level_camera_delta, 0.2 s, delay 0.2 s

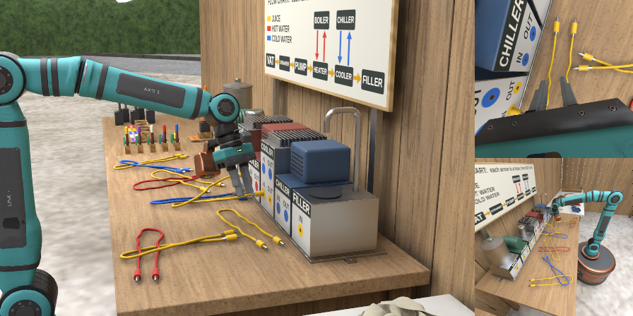R 14 435 1379, 27 93 -26, -70 0 -71, 25. Base. Camera 536, 0 24 97, 100 1 0

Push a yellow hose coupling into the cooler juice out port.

R515537405500537500500 B500500500
